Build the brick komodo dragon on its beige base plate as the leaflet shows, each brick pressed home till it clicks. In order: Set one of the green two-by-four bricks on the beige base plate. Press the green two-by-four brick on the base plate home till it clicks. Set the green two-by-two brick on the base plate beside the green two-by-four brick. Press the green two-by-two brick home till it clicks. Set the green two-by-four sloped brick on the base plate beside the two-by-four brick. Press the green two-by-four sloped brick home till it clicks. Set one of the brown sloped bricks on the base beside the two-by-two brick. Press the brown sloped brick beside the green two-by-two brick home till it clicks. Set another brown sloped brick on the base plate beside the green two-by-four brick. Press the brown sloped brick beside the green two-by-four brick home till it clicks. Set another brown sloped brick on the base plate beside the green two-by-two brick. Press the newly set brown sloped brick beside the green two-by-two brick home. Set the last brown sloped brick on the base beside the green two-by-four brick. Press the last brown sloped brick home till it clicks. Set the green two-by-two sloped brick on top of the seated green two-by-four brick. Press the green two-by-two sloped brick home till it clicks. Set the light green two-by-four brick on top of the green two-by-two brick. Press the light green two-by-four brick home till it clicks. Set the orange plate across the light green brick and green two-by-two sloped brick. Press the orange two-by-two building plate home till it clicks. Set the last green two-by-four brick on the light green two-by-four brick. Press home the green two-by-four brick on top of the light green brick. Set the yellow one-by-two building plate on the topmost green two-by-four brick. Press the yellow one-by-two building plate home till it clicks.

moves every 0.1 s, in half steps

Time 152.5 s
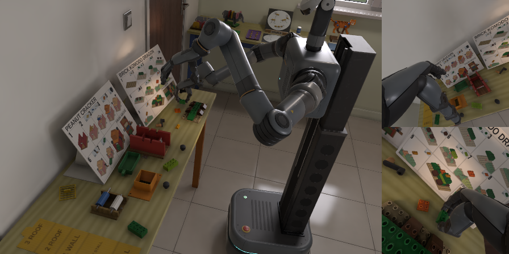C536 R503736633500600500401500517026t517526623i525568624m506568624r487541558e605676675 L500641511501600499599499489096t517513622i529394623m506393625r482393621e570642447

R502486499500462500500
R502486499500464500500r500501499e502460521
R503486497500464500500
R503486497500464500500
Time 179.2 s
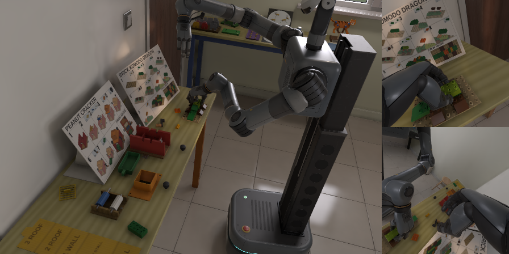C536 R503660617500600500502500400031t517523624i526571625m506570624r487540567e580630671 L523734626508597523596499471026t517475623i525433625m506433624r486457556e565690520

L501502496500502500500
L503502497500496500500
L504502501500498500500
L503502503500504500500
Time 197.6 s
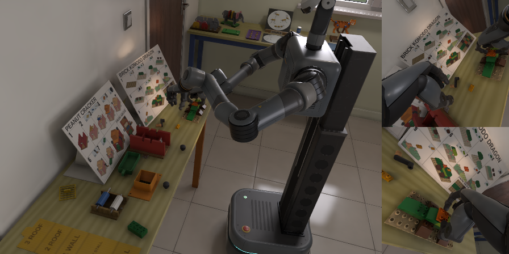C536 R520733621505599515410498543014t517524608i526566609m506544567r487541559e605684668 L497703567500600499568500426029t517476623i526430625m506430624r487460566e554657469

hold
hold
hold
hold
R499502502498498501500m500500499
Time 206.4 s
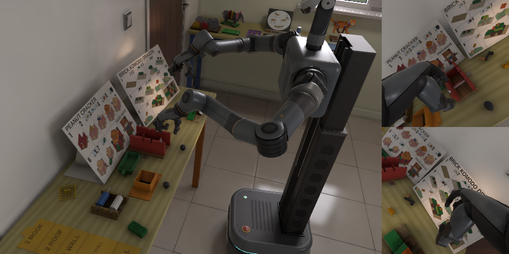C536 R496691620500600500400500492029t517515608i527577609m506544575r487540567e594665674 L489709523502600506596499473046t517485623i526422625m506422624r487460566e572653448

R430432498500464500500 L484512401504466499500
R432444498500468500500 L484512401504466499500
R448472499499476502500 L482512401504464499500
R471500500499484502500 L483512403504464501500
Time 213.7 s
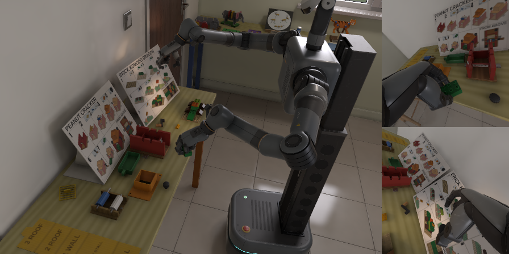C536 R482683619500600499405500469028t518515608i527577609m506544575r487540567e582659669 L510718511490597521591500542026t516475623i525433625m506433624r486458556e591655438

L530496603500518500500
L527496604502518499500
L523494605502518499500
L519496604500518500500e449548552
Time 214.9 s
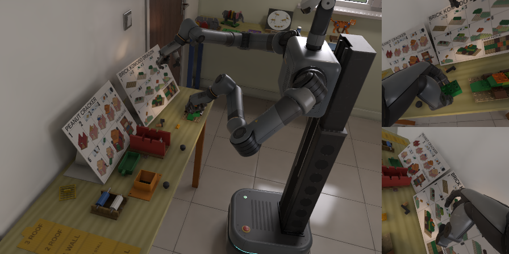C536 R482683619500600500405500469028t518515608i527577609m506544575r487540567e582659669 L520716580500597523600500504026t516475623i525433625m506433624r486458556e561680479

L506494606502516501500e466498586
L506494606502516501500e469492585
L506494606502518501500e476492587
L506498606500518500500e483490587
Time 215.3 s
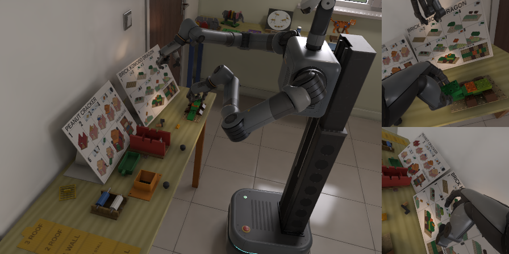C536 R482683619500600500405500469028t518515608i527577609m506544575r487540567e582659669 L521715604503597523600499491026t516475623i525433625m506433624r486458556e554679498

L506500606500518500500e488486588
L506506604502516501500e495486586
L504520597502516501500
L503534582502514501500
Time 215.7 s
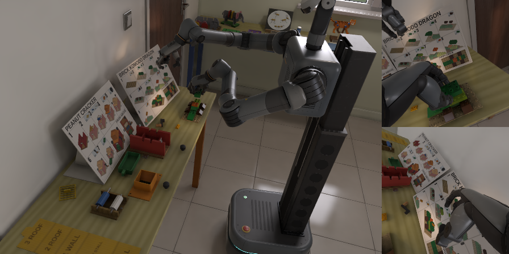C536 R482683620500600499405500469028t518515608i527577609m506544575r487540567e582659669 L523718626506597522598499478026t516475623i525433625m506433624r486458556e553676517

L502538551502510501500
L499534518502506501500
L498518499
L499506496t505472491i499516495r500499500
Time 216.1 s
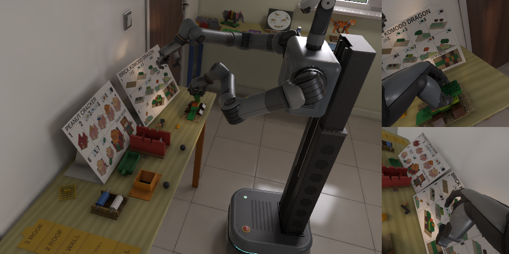C536 R482683619500600499405500469028t518515608i527577609m506544575r487540567e582659669 L523723631507597523597499475026t516475623i525433625m506433624r486458556e555677523

hold
hold
L500510500
L499518498502500501500
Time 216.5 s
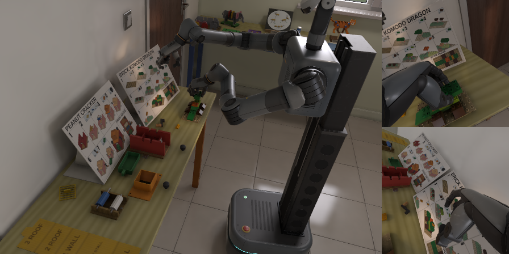C536 R482683620500600499405500469028t518515608i527577609m506544575r487540567e582659669 L523725630507597523597499475026t517475623i525433625m506433624r486457556e555678523

L499520496
L499518498
L500516500
L500514500
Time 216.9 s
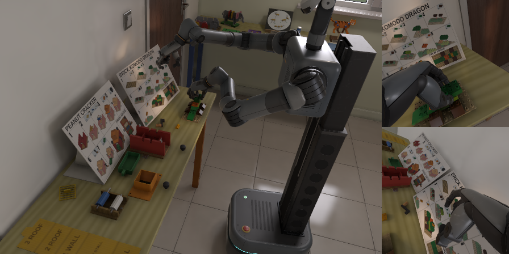C536 R482683619500600499405500469028t518515608i527577609m506544575r487540567e582659669 L523729630506597524597500475026t517475623i525433625m506433624r486457556e557680522

L500508500
hold
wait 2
L500502500
L501500498
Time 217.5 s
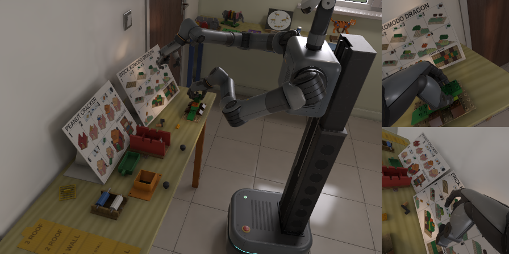C536 R482683619500600499405500469028t518515608i527577609m506544575r487540567e582659669 L523729630506597524597500475026t517475623i525433625m506433624r486457556e557680522

L499500498500504500500e493492496
L499500496500506500500
L499502496
Lt502472491m500511496
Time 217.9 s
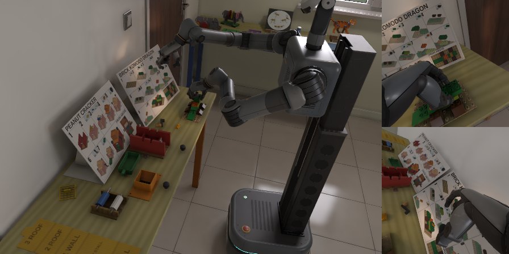C536 R482683619500600499405500469028t518515608i527577609m506544575r487540567e582659669 L522729630507597524596500472026t518475623i525433625m506433624r486457556e556679521

L498502501
L498502501500498500500
L498502499500502500500
L499502498500504500500
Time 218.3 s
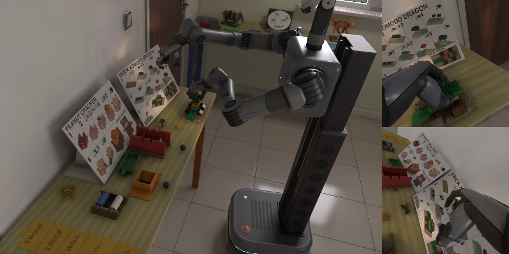C536 R482683620500600499405500469028t518515608i527577609m506544575r487540567e582659669 L522729630507597524596500471026t517475623i525433625m506433624r486457556e556679521

L499502496500500500500
L503502497500496500500
L504502501500500500500
L503502503499504502500
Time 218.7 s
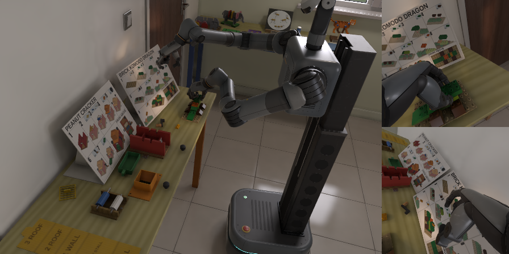C536 R482683619500600499405500469028t518515608i527577609m506544575r487540567e582659669 L523729630507597524596500471026t517475623i525433625m506433624r486457556e556679521

L499502504
L498502501500500500500
hold
L498504499
L498506499
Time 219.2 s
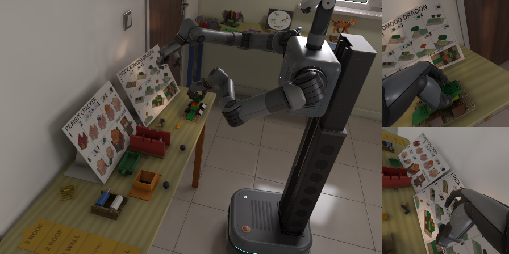C536 R482683619500600499405500469028t518515608i527577609m506544575r487540567e582659669 L522729630507597524596500471026t517475623i525433625m506433624r486457556e556679521

L498510499
L498516499
L498520499
L499522498
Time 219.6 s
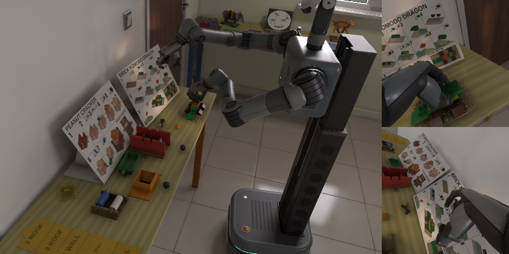C536 R483683619500600500405500469028t518515608i527577609m506544575r487540567e582659669 L522730630507597524596501471025t517475623i525433625m506433624r486457556e556679521

L499522498
L498522499
L498520499
L498514499
L498510499
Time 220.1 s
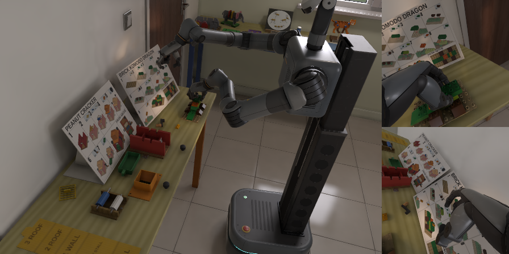C536 R483683619500600500405500469028t518515608i527577609m506544575r487540567e582659669 L522730630507597524596501471025t517475623i525433625m506433624r486457556e556680521

L498506499
L500502500498498499500
hold
Li499515495m500512495
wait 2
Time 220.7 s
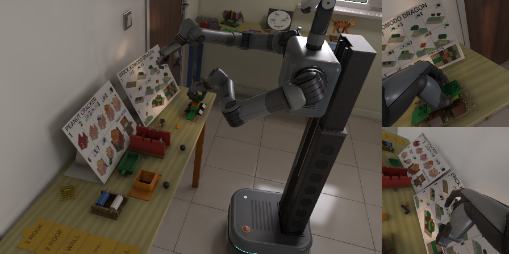C536 R482683619500600499405500469028t518515608i527577609m506544575r487540567e582659669 L522730630507597523596500472026t516475623i525433625m506433624r486457556e556679521

L498502499
L498500499t502480494i499511497m500509497
Lt501493499i500504499m500503499
Lt500501500i500499500m500499500
Lt500501500i500499500
Lt500501500i500498500m500498500
Lt500501500i500498500m500498500
Lt500504500i501495500m500495500r500501502
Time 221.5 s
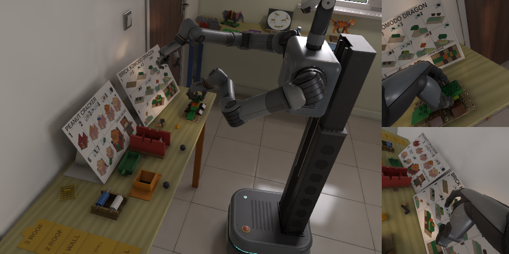C536 R482683620500600499405500469028t518515608i527577609m506544575r487540567e582659669 L522730630507597523596500472032t517479624i526430625m506430624r486457556e556679521

Lr500501505
Lt500502500r500501505
Lr500501505
L502496501t500499500r500501505
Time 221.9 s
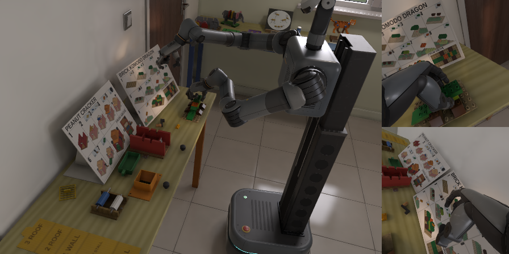C536 R482683619500600499405500469028t518515608i527577609m506544575r487540567e582659669 L522730630507597523596500472038t516482624i526427625m506427624r487459563e556679521

L504484501r500501504
L504472499498500499500t500496500i500503500m500502500r500501503
L506468502496500501500t500491500i499509500m500508500e488482505
L506472502491500503500t500496500i500503500m500503500
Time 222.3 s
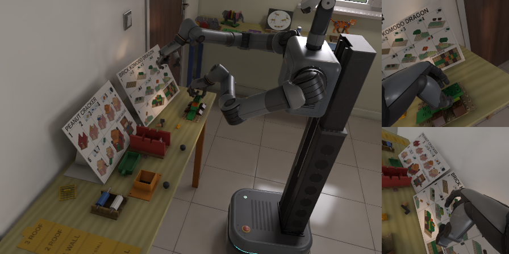C536 R482683619500600499405500469028t518515608i527577609m506544575r487540567e582659669 L523724630506598521596500472027t517475624i525432625m506431624r487460566e555677522

L506484502486500504500t501492499i500504499m500503499r500500499
L503490503486502506500t500499500i500503500m500502500r500500501
L501496502491502503500t500497500i500505500m500504500r500500501
Lt500498500i500504500
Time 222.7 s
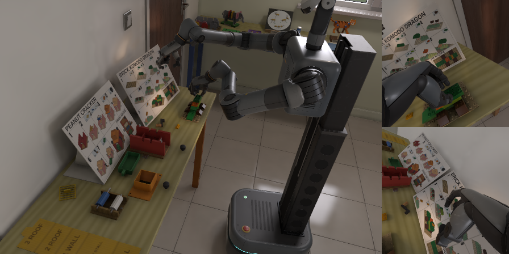C536 R482683620500600499405500469028t518515608i527577609m506544575r487540567e582659669 L524723630504599513596500471020t517472623i525436625m506434624r487460567e554674525

Lt500496500m500504500
Lt500495499i500503500m500502500r500500499
Lt501488496i499507498m500505498r500500497
Lt500498500i500504500m500503500r500500499
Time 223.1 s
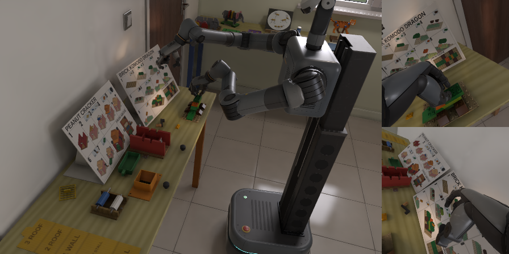C536 R482683619500600499405500469028t518515608i527577609m506544575r487540567e582659669 L524723630504599513596500471006t517463621i525442624m506439623r487460565e554674526

Lt500501502i500503501m500503501r500500501
Lt499503502i500502501m500502501
Lt500498501i500505500m500504501
Lt500495500i499506500m500505500
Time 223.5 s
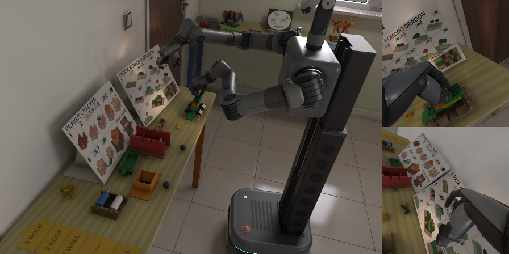C536 R482683619500600499405500469028t518515608i527577609m506544575r487540567e582659669 L524723630504599513596500471005t517465624i524445625m506442625r487460567e554674526

Lt500495500m500505500
Lt500495500m500506500
L500508500t500497499i500502499m500501499
L500516500t501488496i499506497m500505497r500500498
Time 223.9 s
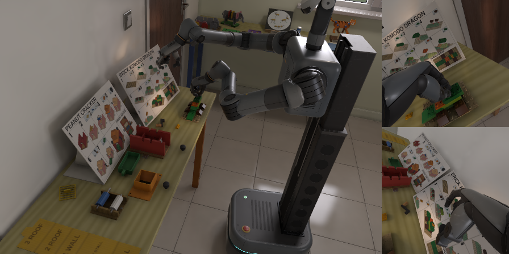C536 R482683619500600499405500469028t518515608i527577609m506544575r487540567e582659669 L524724630504599513596500471000t517460623i524448625m506448624r487460567e554675526

L502524501t502479491i499511495m500509495r500500497
L500528500t502487495i499507497m500505498r500500497
L499530498t502490497r500500497
L499538498498498499500t504481492i499512495m500507496r500500497
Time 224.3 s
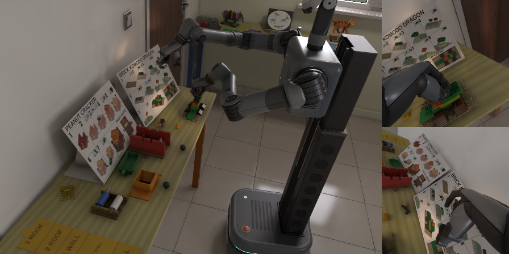C536 R483682619500600500405500469028t518515608i527577609m506544575r487540567e582659669 L524725630503599514596501471000t516457622i524448625m506450623r487460563e555676526

L498540499494498500500t504478490i499514494m500509495r500500497
L496540501489498501500r500500497
L495540503479498502500m500509496r500500497e505490533
L494540505469498505500e504472551
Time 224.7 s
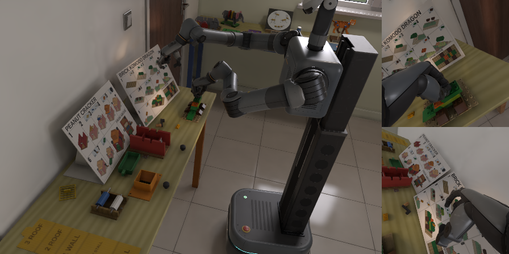C536 R483682619500600500405500469028t518515608i527577609m506544575r487540567e582659669 L525726630500600503596501471000t515455621i524448625m506450622r487460559e555674530

L495538503467498507500r500499498e504464556
L493538502471498506500e507468548
L492536498482498503500r500499499e506484529
L491532495r500499499e504498507
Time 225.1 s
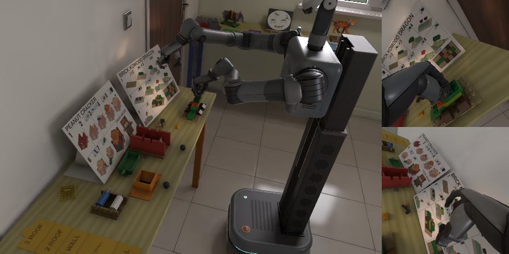C536 R483682619500600500405500469028t518515608i527577609m506544575r487540567e582660669 L525726631495599487596501471000t515456622i524449624m506450623r487459557e556666540

L492518493r500499499e494490498
L492502493499500498500r500499499e487476496
L493490494501500498500e484474491
L497480495507500498500t504480491i499512495e482478484
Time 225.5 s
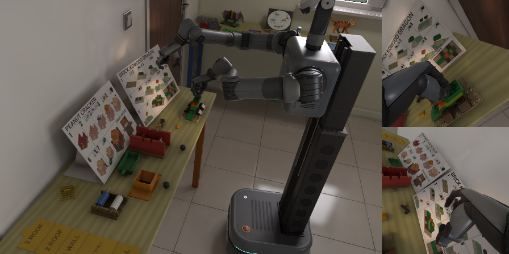C536 R482683620500600499405500469028t518515608i527577609m506544575r487540567e582659669 L524725631496599487596500471000t516456622i524449625m506450623r486457556e554662539

L499468496511500497500t503489495i500505497m500501498r500501502e482484476
L501464496514500496500t501507500i501492500m500489501r500501505e483490472
L501476498509500497500t501518501i501485500m500481502r500504507
Lt500521502r500502507
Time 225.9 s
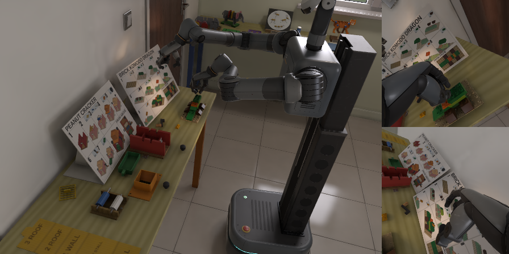C536 R482683619500600499405500469028t518515608i527577609m506544575r487540567e582659669 L524719630498600495596500471013t517466622i525438625m506436624r487461562e550659535

Lt500515502i501489500m500490501r500500506
Lt500506501
hold
hold
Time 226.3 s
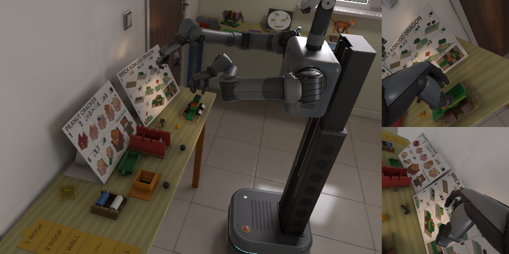C536 R482683619500600499405500469028t518515608i527577609m506544575r487540567e582659669 L524719630499600495596500471029t517476624i526430624m506430625r487460567e550659535

Lt500501500i500498501
Lt500509501i501489502m500509494
Lt500522501i502480502m500521478
Lt500529499i502472499m500522464
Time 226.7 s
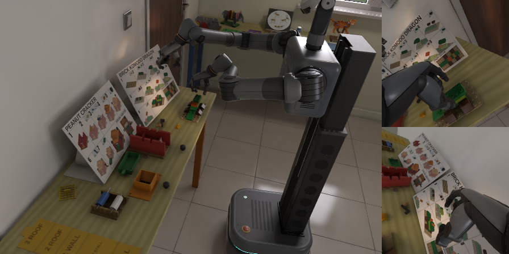C536 R482683620500600499405500469028t518515608i527577609m506544575r487540567e582659669 L524719630499600495596500471044t517491625i527414627m506447609r487460567e550659535

Lt501524498i503476497m500515462
Lt500517497m500506477
Lt500508498m500501489
Lm500500495
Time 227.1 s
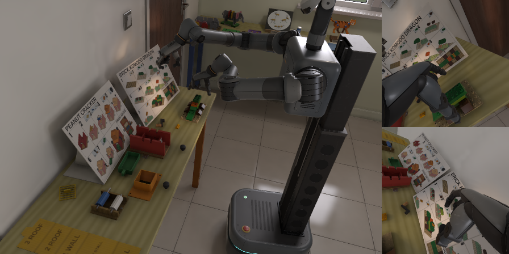C536 R482683620500600499405500469028t518515608i527577609m506544575r487540567e582659669 L524719630499600495596500471070t517512622i529395624m506456577r487460567e550659535

hold
R502496515502502501500
R504490541502506501500
R507488567500512500500 L499494496502504501500t500495501i499505501
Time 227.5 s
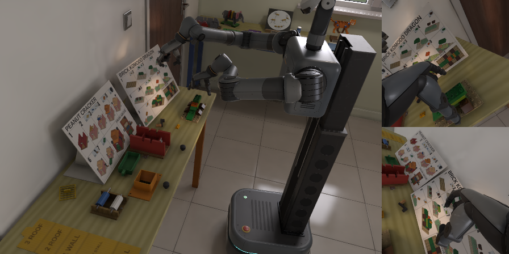C536 R483681625500600500404500472028t518515608i527577609m506544575r487540567e583659670 L524719630499600495596500471070t517513622i529395624m506456575r487460567e550659535

R510490586500516500500 L497482491502514501500t500490502i499510501
R510498580500514500500 L488478478500522500500t500489501i499513501
R506512550500510500500 L480480463501530498500t500489499i499512496
R501516523501506498500 L475484451501534498500t500489493i499511491
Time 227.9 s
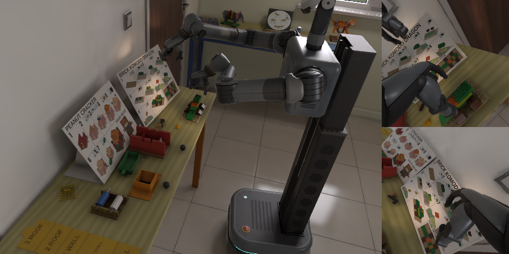C536 R485682640500600500402500481028t518515608i527577609m506544575r487540567e590658675 L521715624498600497589500454047t517498623i527413623m506456575r487460567e546657526

L472490446501534498500t500487487i499512485
L472496448501534498500t500488486i499509488
L473498450501536498500t500495497i500501500e489482432
L474498448501536498500t501494499i500506498m500500497r500500498e492480435
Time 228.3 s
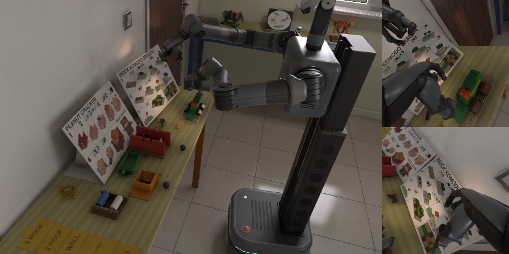C536 R484683640501600500402501482028t518515608i527577609m506544575r487540567e590658675 L514714613498600498573500432030t517485612i527421613m506456575r487460567e543654509

L472500448501534498500t500498497i500502498m500500499r500501500e496478436
L472502448501534498500t500497499i500503499r500500499
L472502448501534498500t500501497i500498499m500500502r500500501
L472506448501534498500m500500501
